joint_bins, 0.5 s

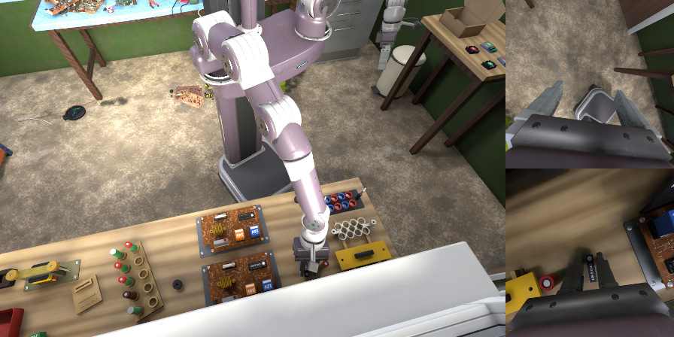R joints 3 79 25 36 139 -21 66, 648 -267 26, 38 -25 -89, -55 -84 0, 27. L joints 77 20 47 94 47 24 89, 204 505 172, 30 -4 -95, 47 -86 18, 94. Torso joints 790. Base. Camera 664 -474 852, -43 28 -86, 56 83 -1

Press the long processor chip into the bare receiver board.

128 138 122 124 131 128 125 72 127 128 128 128 128 128 129 255 128 128 128 128
